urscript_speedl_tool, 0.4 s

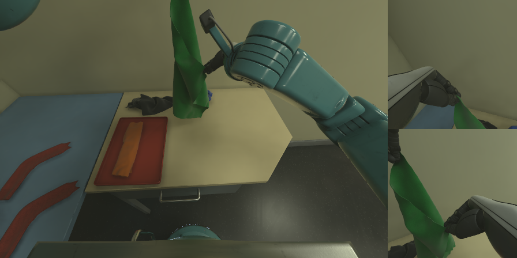R 42 207 382, -56 67 49, 62 -6 79, 0, tips 15 44 124, 23 50 126, 7 49 127. L -38 44 463, -6 89 45, 74 34 -58, 0, tips 14 -46 124, 23 -51 126, 4 -44 123. Base. Head 0 52. Camera 1360, 0 78 62, 100 0 0

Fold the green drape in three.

speedl(in_tool([-0.010, 0.058, -0.078, 0.21, -0.30, -0.35]), a=5) # right
rq_move(255) # right
set_thumb([0.000, 0.000, 0.000]) # right
set_index([0.000, 0.000, 0.000]) # right
set_middle([0.000, 0.000, 0.000]) # right
speedl(in_tool([-0.018, -0.006, 0.020, -0.09, 0.07, 0.03]), a=5) # left
rq_move(255) # left
set_thumb([0.000, 0.000, 0.000]) # left
set_index([0.000, 0.000, 0.000]) # left
set_middle([0.000, 0.000, 0.000]) # left
set_base([0.000, 0.000, 0.000])
set_head([0.00, 0.00])
